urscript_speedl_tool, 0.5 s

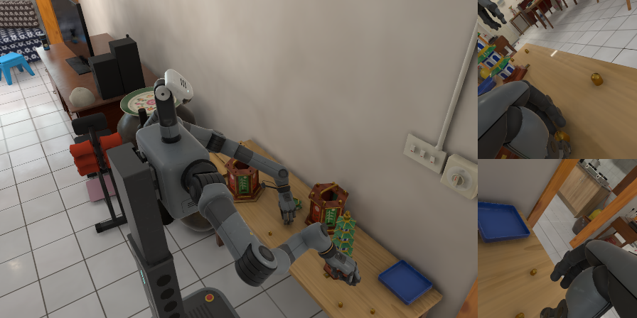R 326 1180 860, 5 100 -1, 89 -5 -46, 38, tips 17 20 123, 26 74 125, 6 74 124, -13 40 67. L 163 1325 1301, 2 100 -4, -29 5 96, 19, tips 17 -30 124, 25 -66 125, 6 -65 125, -13 -40 67. Base. Camera 1345, -3 59 80, 100 4 0

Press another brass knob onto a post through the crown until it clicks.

speedl(in_tool([0.000, 0.000, 0.000, 0.00, 0.00, 0.00]), a=5) # right
rq_move(153) # right
set_thumb([0.000, 0.000, 0.000]) # right
set_index([0.000, 0.000, 0.000]) # right
set_middle([0.000, 0.000, 0.000]) # right
set_ring([0.000, 0.000, 0.000]) # right
speedl(in_tool([0.000, 0.000, 0.000, 0.00, 0.00, 0.00]), a=5) # left
rq_move(255) # left
set_thumb([0.000, -0.008, -0.001]) # left
set_index([-0.003, 0.012, 0.000]) # left
set_middle([0.000, 0.018, -0.001]) # left
set_ring([0.000, 0.000, 0.000]) # left
set_base([0.000, 0.000, 0.000])
